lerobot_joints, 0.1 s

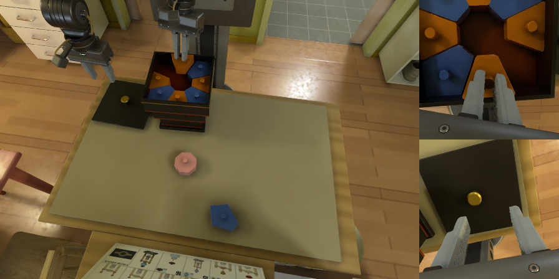R joints 128 41 -119 131 -70 19 3, 413 -278 154, 0 0 -100, -11 -99 0, 50. L joints 131 -5 -94 123 -67 16 25, 364 -38 214, 25 -7 -97, -28 -96 0, 12. Torso joints 640. Base. Camera 884 85 696, -46 -3 -89, -8 100 1
{"right_j1.pos": 128.5, "right_j2.pos": 41.1, "right_j3.pos": -119.4, "right_j4.pos": 131.2, "right_j5.pos": -69.6, "right_j6.pos": 19.4, "right_j7.pos": 2.7, "right_grip.pos": 45, "left_j1.pos": 130.9, "left_j2.pos": -4.6, "left_j3.pos": -94.4, "left_j4.pos": 122.5, "left_j5.pos": -66.7, "left_j6.pos": 15.9, "left_j7.pos": 24.9, "left_grip.pos": 11, "t1.pos": 640.5, "forward.pos": 0.0, "left.pos": 0.0, "turn_left.pos": 0.0}

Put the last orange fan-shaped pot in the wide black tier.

{"right_j1.pos": 128.5, "right_j2.pos": 41.1, "right_j3.pos": -119.4, "right_j4.pos": 131.2, "right_j5.pos": -69.6, "right_j6.pos": 19.4, "right_j7.pos": 2.7, "right_grip.pos": 45, "left_j1.pos": 129.7, "left_j2.pos": -5.1, "left_j3.pos": -95.1, "left_j4.pos": 123.5, "left_j5.pos": -66.5, "left_j6.pos": 14.1, "left_j7.pos": 25.9, "left_grip.pos": 8, "t1.pos": 640.5, "forward.pos": 0.0, "left.pos": 0.0, "turn_left.pos": 0.0}
